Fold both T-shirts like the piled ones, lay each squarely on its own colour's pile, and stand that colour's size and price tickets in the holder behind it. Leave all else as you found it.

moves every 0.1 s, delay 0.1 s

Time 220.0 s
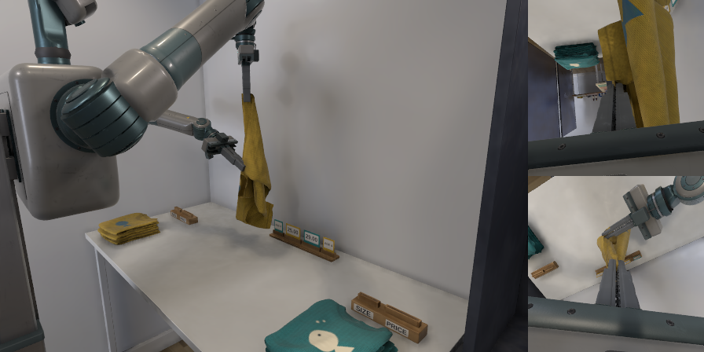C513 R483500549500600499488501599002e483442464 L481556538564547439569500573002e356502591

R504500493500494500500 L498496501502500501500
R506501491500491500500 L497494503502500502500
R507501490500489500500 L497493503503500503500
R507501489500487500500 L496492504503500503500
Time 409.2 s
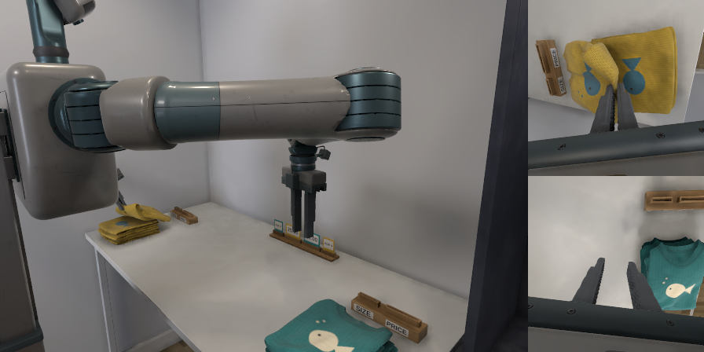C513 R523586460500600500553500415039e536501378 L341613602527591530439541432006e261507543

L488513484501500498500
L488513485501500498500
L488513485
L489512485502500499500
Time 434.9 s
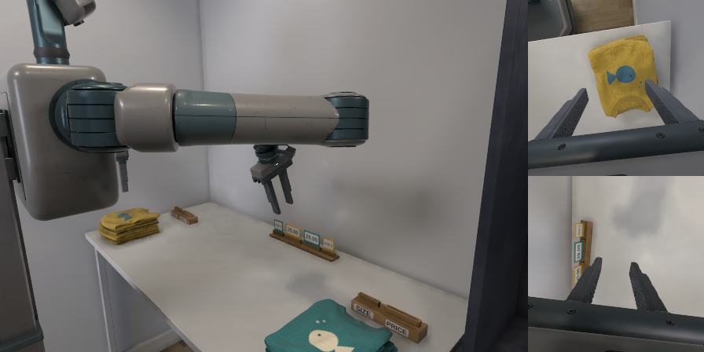C513 R511583509525593527426536443048e535509417 L343588596500600500433500574100e272498556

R493498536513522501500
R493498536513522501500
R493498536512523502500
R493498536512523502500
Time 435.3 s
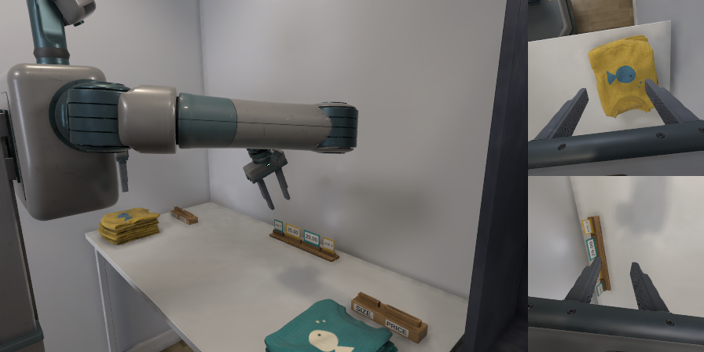C513 R509582521531590532414541468051e532514426 L343588596500600500433500574100e272498556

R493498534512522501500
R494498534512522501503
R494499534512521501500
R495500535513521502500
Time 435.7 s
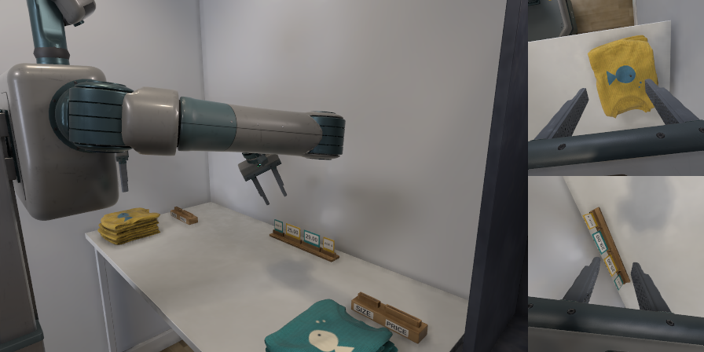C513 R507582532537586534409541495054e527519437 L343588596500600500433500574100e272498556

R495501537514520503500
R496502539514519504500
R497502539514517504500
R497503539514517504503
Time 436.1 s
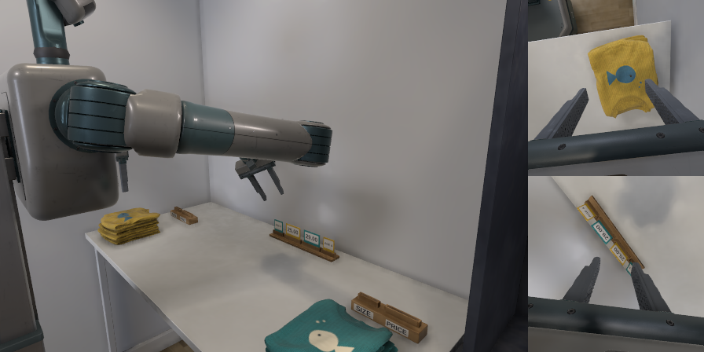C513 R505583544541583538409536520054e522525446 L343588596500600500433500574100e272498556

R497503538515516504500
R497503537514516504500e480515526
R498503536514516504500e480513525
R498502535513516504500e479513525
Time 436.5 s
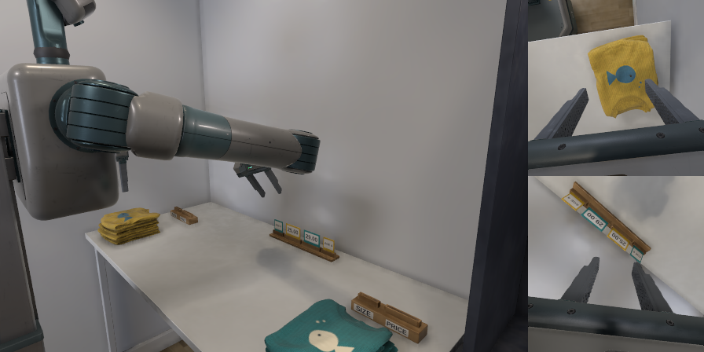C513 R504584556544579542413527541057e516530453 L343588596500600500433500574100e272498556

R498503533513515504500
R497502532513514503500
R498502531512514503500
R498502530512513503500
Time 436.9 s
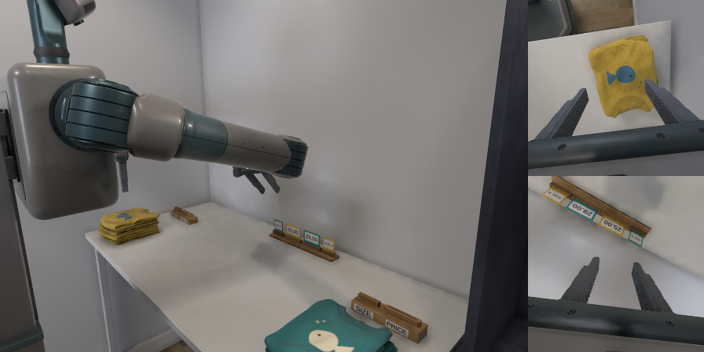C513 R503585567547576545420516557057e509534460 L343588596500600500433500574100e272498556

R498501529511513503500
R498502527511512503503e479502523
R498502526510512503500e481493523
R499501523510511503500e483489523
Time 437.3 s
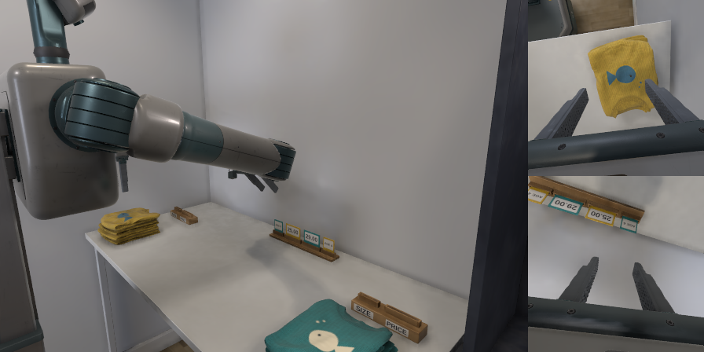C513 R502587577551572546429505571060e502535467 L343588596500600500433500574100e272498556

R499500516507508502500e487491517 Le501504501
hold
hold
hold
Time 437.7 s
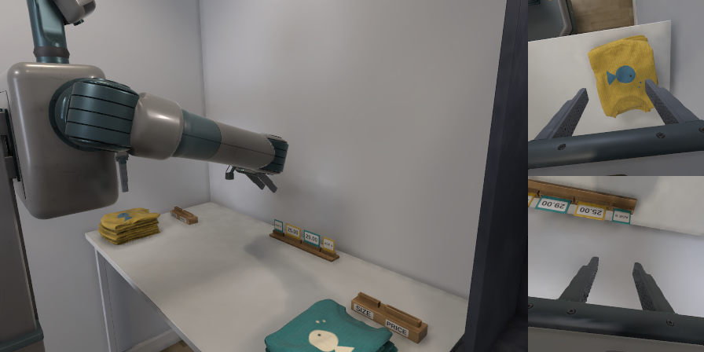C513 R502587581553571547433501575060e500533471 L343588596500600500433500574100e271499556

R500499499
hold
hold
R499500499
R499503498e498505502 Le501505501
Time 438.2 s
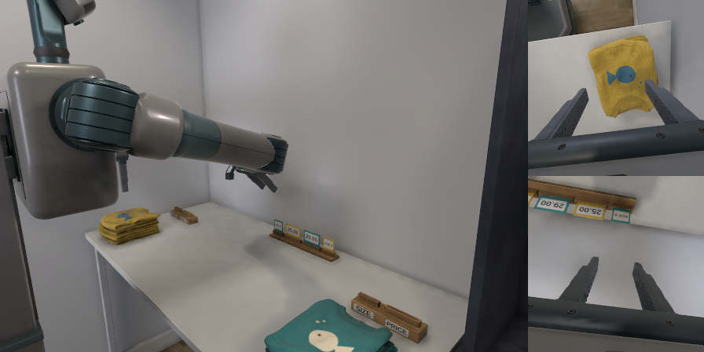C513 R502587581553571547433500574060e499533471 L343588596500600499433500574100e271499556

R499507498e498509502 Le500509500
R500512498e498513502 L500498498e499513499
R500515498e498517502 Le499517499
R500518499e498520502 Le499520499
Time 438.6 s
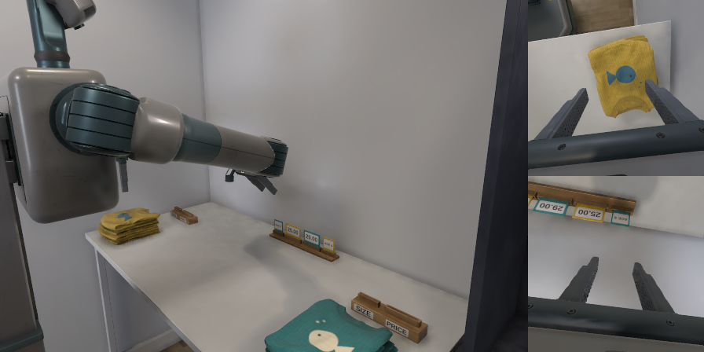C513 R502590581553571547433500574060e499536471 L343588596500600500433500574100e271502556

R500522498e498524502 L500498499e499523499
R500524499e498526502 Le499525499
R500526498e498527502 Le499527499
R500527498e498528502 Le499527499
